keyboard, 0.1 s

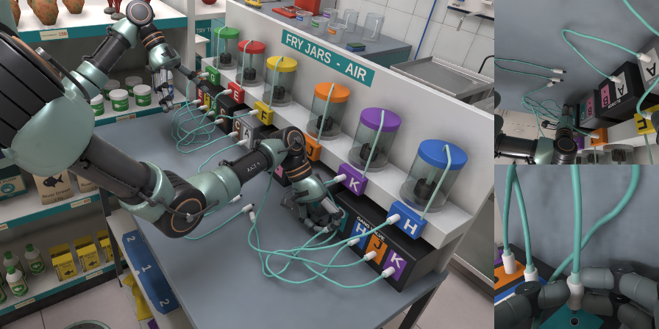R 241 627 611, 51 76 -41, -49 64 59, 7, tips 0 -13 130, 12 10 131, -12 10 131. L -132 447 907, 55 75 -37, 56 0 83, 126, tips 0 75 146, 12 -74 146, -12 -74 147. Base. Camera 1516, 4 59 81, 100 -7 0

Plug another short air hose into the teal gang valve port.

R> d1 r1 w2 x7 L> x1
